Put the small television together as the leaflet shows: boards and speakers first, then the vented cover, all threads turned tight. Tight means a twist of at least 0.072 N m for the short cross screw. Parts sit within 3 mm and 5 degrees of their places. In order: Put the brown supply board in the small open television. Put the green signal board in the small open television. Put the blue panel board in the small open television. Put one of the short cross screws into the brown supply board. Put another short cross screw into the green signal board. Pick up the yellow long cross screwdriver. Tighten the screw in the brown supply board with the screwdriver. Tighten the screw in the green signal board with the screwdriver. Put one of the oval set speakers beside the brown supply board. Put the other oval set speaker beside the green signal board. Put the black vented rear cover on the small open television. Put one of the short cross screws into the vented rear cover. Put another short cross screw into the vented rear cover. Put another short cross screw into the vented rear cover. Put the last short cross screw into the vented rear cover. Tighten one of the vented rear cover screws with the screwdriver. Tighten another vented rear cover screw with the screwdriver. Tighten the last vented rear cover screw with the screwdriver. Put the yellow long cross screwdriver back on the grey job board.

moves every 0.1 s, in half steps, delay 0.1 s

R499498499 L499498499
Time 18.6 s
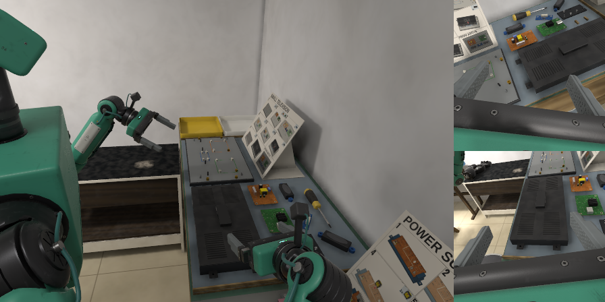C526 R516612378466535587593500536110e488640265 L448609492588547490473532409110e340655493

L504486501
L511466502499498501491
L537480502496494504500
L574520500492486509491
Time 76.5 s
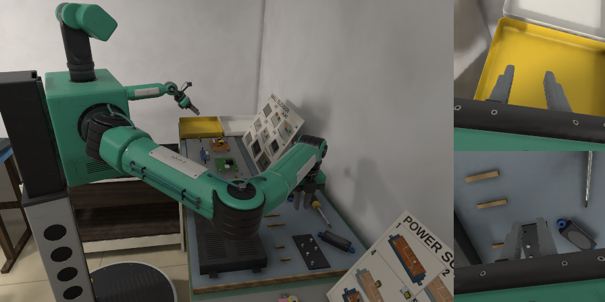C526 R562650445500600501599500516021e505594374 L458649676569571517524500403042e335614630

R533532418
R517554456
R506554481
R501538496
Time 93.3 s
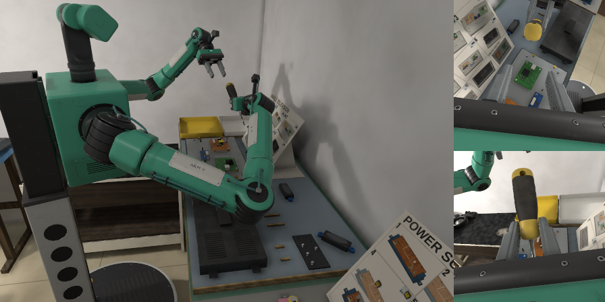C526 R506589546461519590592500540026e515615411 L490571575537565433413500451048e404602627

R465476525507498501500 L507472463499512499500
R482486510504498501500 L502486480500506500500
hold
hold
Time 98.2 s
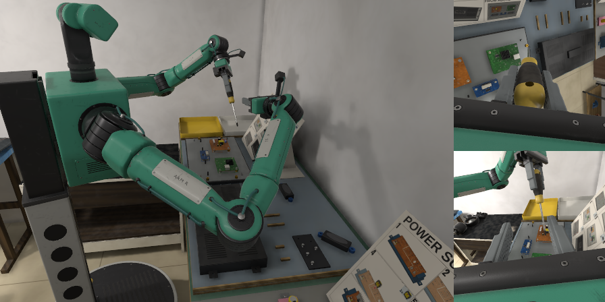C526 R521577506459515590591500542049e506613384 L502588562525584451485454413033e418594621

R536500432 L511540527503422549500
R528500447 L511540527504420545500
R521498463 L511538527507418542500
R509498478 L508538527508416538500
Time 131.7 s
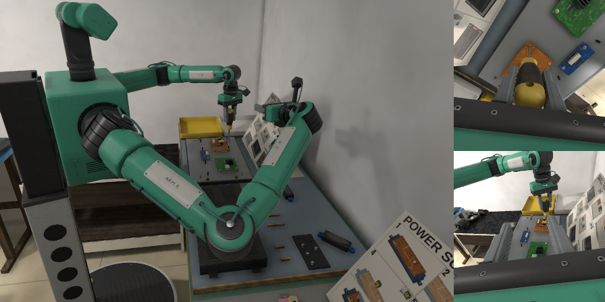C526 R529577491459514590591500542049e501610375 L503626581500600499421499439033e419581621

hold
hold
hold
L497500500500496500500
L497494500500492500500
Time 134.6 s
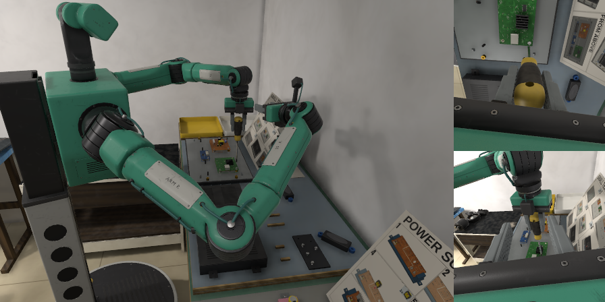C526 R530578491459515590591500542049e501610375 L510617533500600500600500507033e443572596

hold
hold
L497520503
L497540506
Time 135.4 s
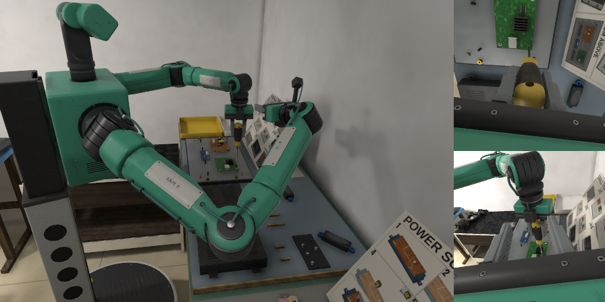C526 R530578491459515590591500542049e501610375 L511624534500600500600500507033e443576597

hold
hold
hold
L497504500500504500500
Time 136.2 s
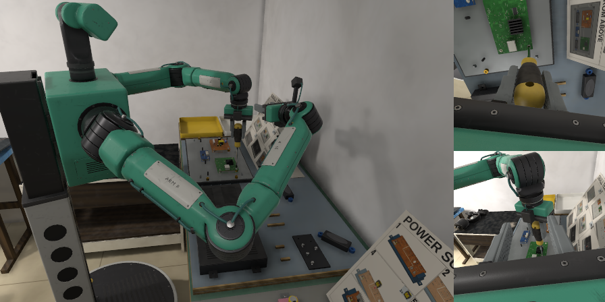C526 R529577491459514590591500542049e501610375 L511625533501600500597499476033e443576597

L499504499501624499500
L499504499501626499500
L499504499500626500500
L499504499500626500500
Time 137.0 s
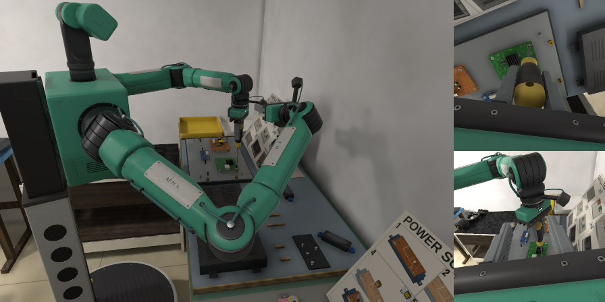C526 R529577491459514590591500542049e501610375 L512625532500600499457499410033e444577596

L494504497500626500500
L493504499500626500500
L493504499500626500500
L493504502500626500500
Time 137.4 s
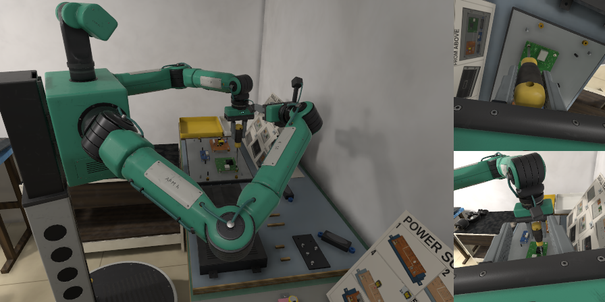C526 R529577491459515590591500542049e501610375 L511625532500600500403500477033e444578595

L493504502500626500500
L494504503500626500500
L494504503500626500500
L496504504500624500500
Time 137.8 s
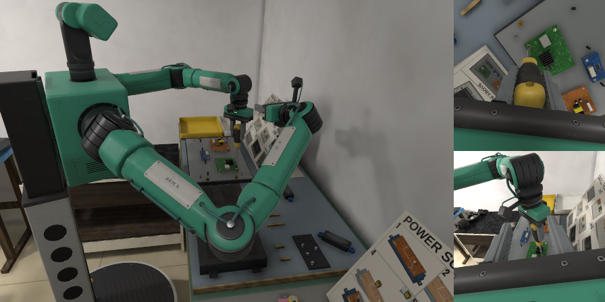C526 R529577491459515590591500542049e501610375 L510625532500600500422500563033e444578596

L496504504500626500500
L496504504501618501500
L496498502500576500500
L496490502500524500500
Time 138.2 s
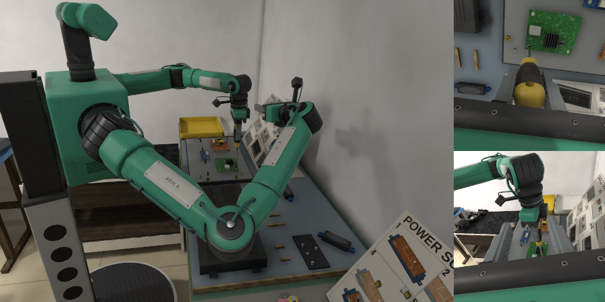C526 R529577491459515590591500542049e501610375 L510625533500600501494499600033e443578596

L497488500500474500500
L496492499500436500500
L497496497500404500500
L499498499500386500500
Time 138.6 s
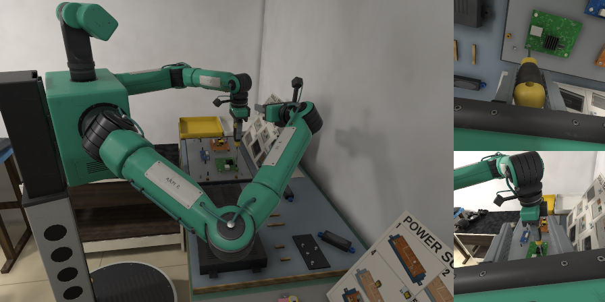C526 R529577491459514590591500542049e501610375 L510624532499600501469499595033e443577596

L500498500500378500500
L500498500499376499500
L500498500499376499500
L500498500500376500500
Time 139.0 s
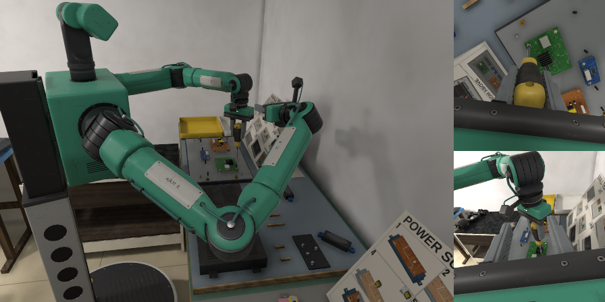C526 R530578491459515590591500542049e501610375 L511624532499600500407500536033e444577596

L500498500500376500500
L500496500500376500500
L499496501499378499500
L500498503499376499500
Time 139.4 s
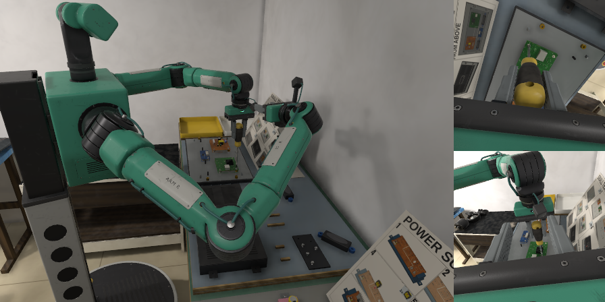C526 R530578491459514590591500542049e501610375 L511624532499600499413499450033e444577595

L499498504500376500500
L499498504500376500500
L497498503500376500500
L496498504500376500500
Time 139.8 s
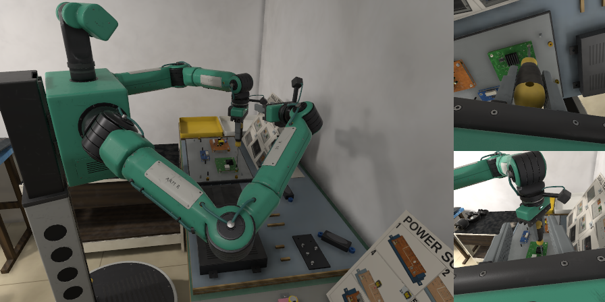C526 R530577491459514590591500542049e501610375 L512624533500600499485499401033e444576596

L496496504500376500500
L496496504500376500500
L494498503500376500500
L493498502500376500500
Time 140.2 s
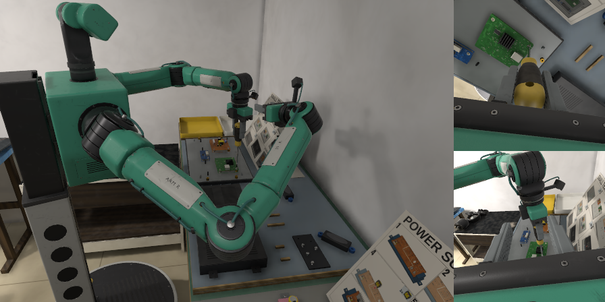C526 R529577491459514590591500542049e501610375 L511624533500600500568499426033e443576596

L493498502500376500500
L493496502500384500500
L496498502500426500500
L497498500500470500500
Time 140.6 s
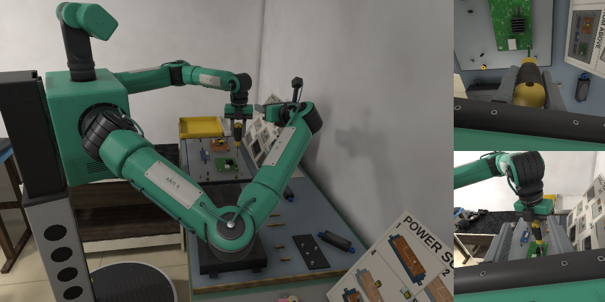C526 R530577491459514590591500542049e501610375 L511624533501600500600499501033e443575597

L497498500
hold
L496498502
L497506500
L497512500500506500500
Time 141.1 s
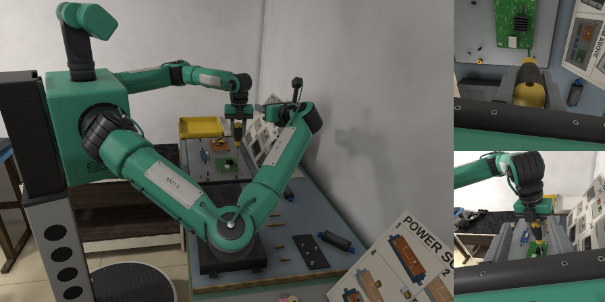C526 R530577491459514590591500542049e501610375 L511624533500600500600500507033e443575597

L497510500500532500500
L497504500500566500500
L500504500500596500500
L500504500500614500500
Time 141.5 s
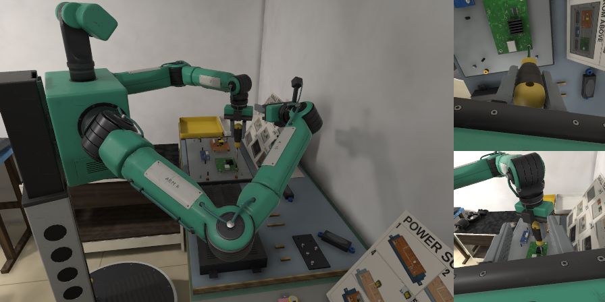C526 R529577491459514590591500542049e501610375 L511625533501600500597499475033e443575597

L499504499500624500500
L499504499500626500500
L497504497500626500500
L496504499500626500500
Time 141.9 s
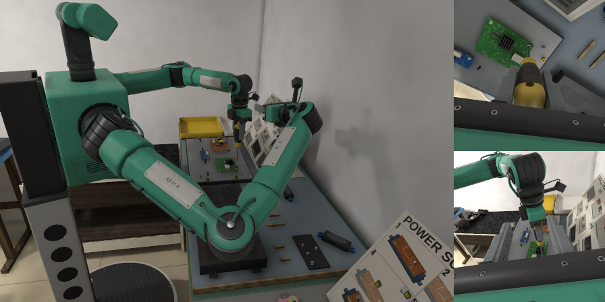C526 R529578491459514590591500542049e501610375 L511625533501600500543500410033e443576596

L496504499500626500500
L496506499499624501500
L496506499501624501500
L494506500501626501500
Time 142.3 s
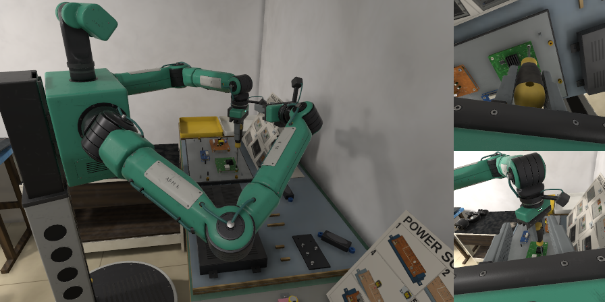C526 R529577491459515590591500542049e501610375 L511625532500600499457500410033e443577596

L494506500500626500500
L494506503499626501500
L494506503501626501500
L494506503501626501500
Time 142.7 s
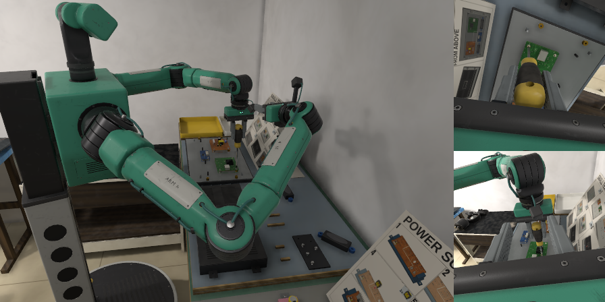C526 R529577491459515590591500542049e501610375 L511625532500600499402500478033e444577596

L494506503501624501500
L494506503500626500500
L494506503500626500500
L496506504500626500500
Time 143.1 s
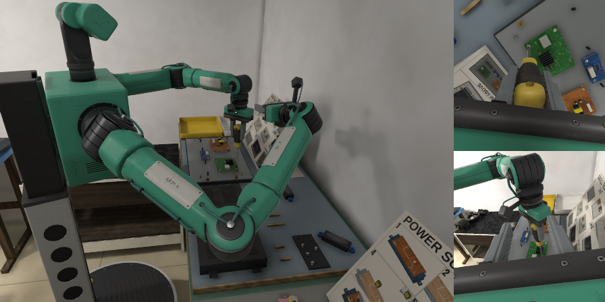C526 R529577491459515590591500542049e501610375 L510625532499600500429500571033e443578596

L496506504500626500500
L496504504501618499500
L497498503501576499500
L497490503500524500500
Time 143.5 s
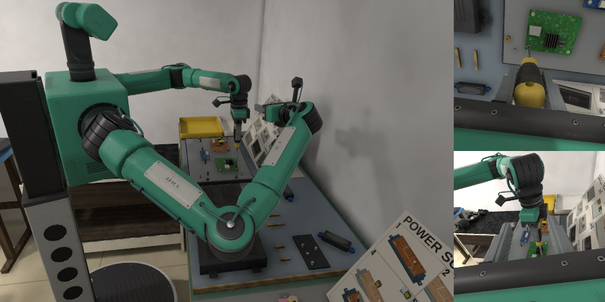C526 R529577491459514590591500542049e501610375 L510625533500600500494500600033e443578596

L497490500500474500500
L497492500501436499500
L496496499500406500500
L497496497500386500500
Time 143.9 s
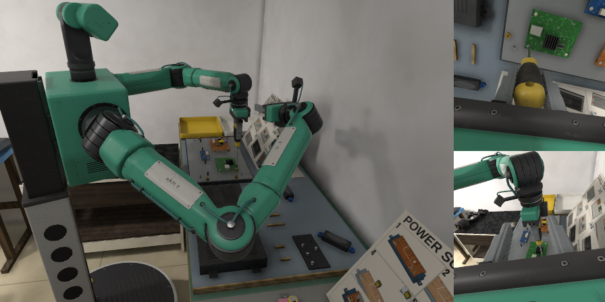C526 R530577491459515590591500542049e501610375 L510624533500600501469499595033e443577596

L499498499500378500500
L499498499500376500500
L500498500499376499500
L500498500499376499500
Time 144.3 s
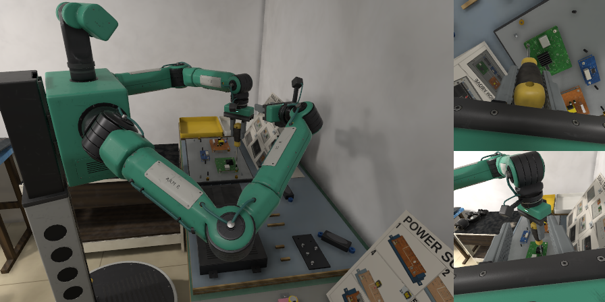C526 R530577491459514590591500542049e501610375 L510624532499600500407499537033e444577596

L499498501499374499500
L499498501500376500500
L499498501500376500500
L499498501500376500500
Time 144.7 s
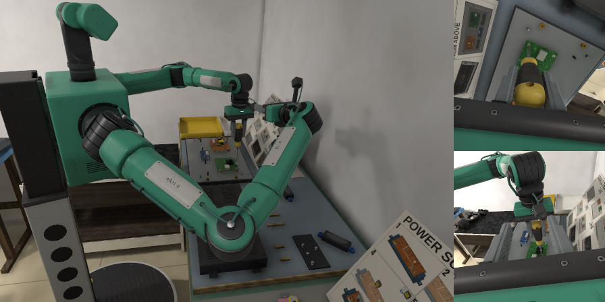C526 R529577491459515590591500542049e501610375 L511624532499600500413499450033e444577596

L499498501499376499500
L499496504499376499500
L499496504500376500500
L497498503500376500500
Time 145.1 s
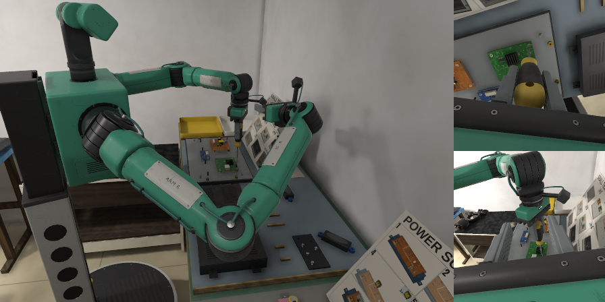C526 R530577491459515590591500542049e501610375 L511624533500600499484499401033e443576596

L496498502500376500500
L494498503500376500500
L494498503500376500500
L494498503500376500500e503492497
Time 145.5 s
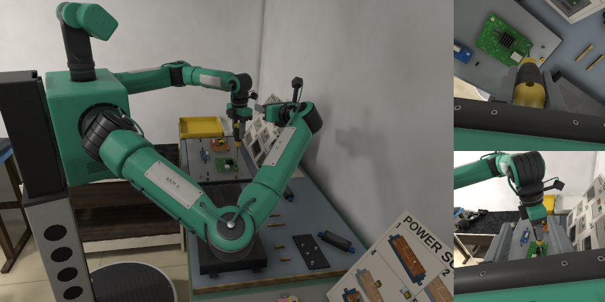C526 R530577491459514590591500542049e501610375 L511624533501600500567499426033e443575597

Re502502504 L496496502500376500500
L496496502500384500500e500488497
L496500502500426500500
L497496500500470500500
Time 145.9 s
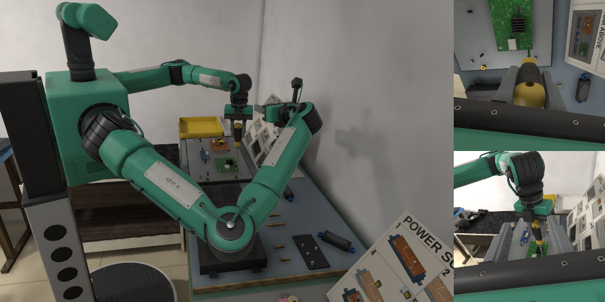C526 R529578491459514590591500542049e501611375 L511624533501600501600499501033e443574597

hold
hold
L497504500
L497512500499506499500
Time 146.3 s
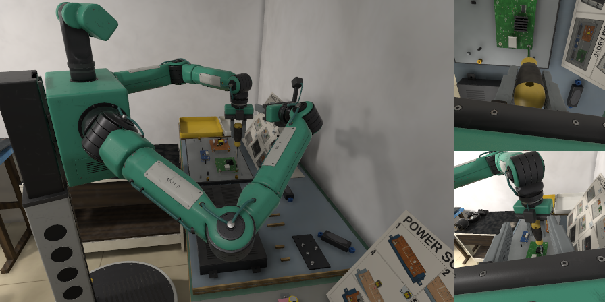C526 R529577491459515590591500542049e501611375 L511624533500600501600500507033e443573596

L499510501500532500500
L499504501500566500500
L500504500500596500500
L499504499500614500500
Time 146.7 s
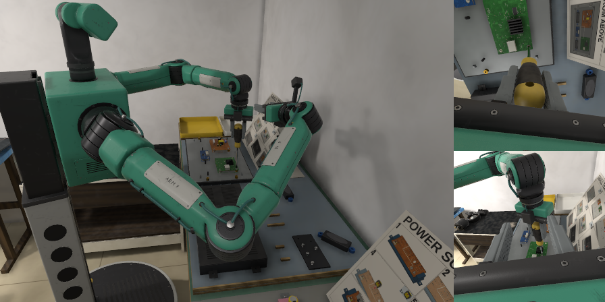C526 R529577491459515590591500542049e501611375 L511625533501600500597500475033e443574596

L497504500500624500500
L497504500500626500500
L497504500500626500500
L497504500500626500500
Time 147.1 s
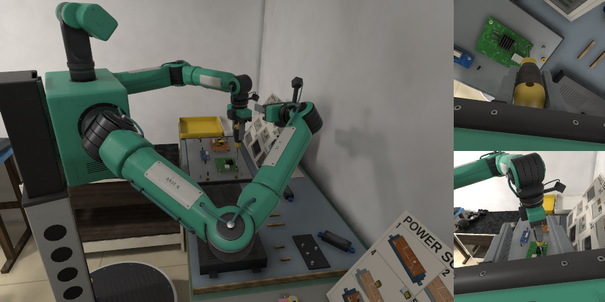C526 R529578491459514590591500542049e501611375 L511625533501600500543500410033e443575596

L497504500500626500500
L497504500500624500500
L496504499501624501500
L494506500501626501500
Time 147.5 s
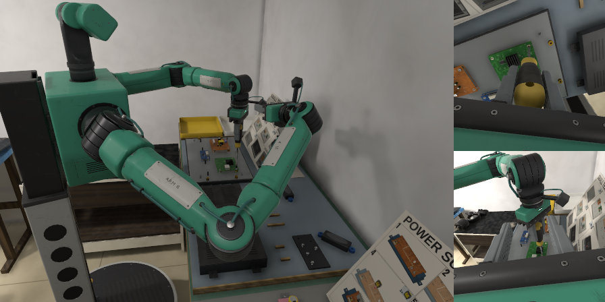C526 R529577491459515590591500542049e501611375 L511625532500600499457499410033e443576596

L494506500500626500500
L494506503500626500500
L494506503500626500500
L494506503501624501500
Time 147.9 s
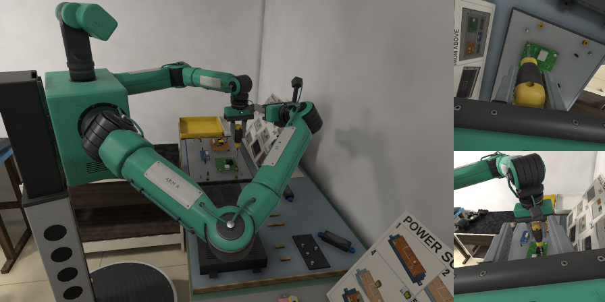C526 R529577491459515590591500542049e501611375 L511625532500600499402500478033e443577596

L494506503501626501500
L496506504501626501500
L496506504500626500500
L496506504500624500500
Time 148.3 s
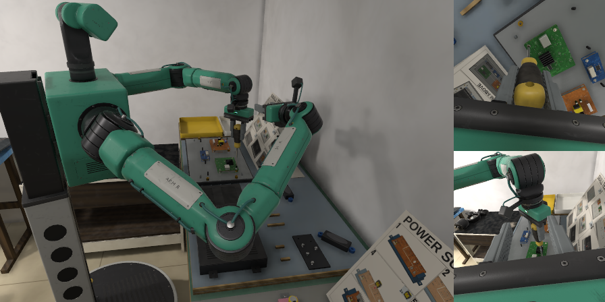C526 R529577491459514590591500542049e501611376 L510625532499600500422500562033e443577596

L496506504501626499500
L497504503501618499500
L497498503501576499500
L499490501500524500500
